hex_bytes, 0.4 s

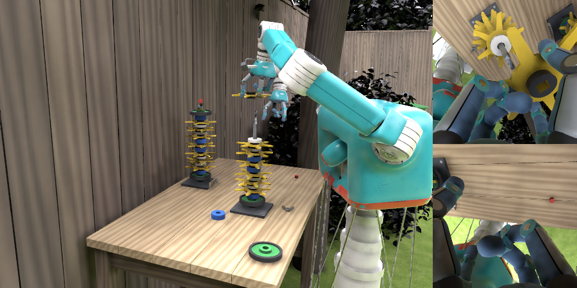R 271 255 1618, -10 97 -23, 94 17 31, 32, tips 0 -63 123, -12 0 103, 0 -18 79, -61 0 123. L 146 124 1258, -12 98 16, -98 -14 13, 23, tips 0 54 124, -11 0 103, 0 17 78, -52 0 125. Base. Camera 543, 0 22 97, 100 -1 0

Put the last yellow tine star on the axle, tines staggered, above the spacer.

81781F7F281F80A81FBE88008008008008008008008008008008008007CB7DD8027F37F47EEEEE800800800800800800800800800800800800800800800
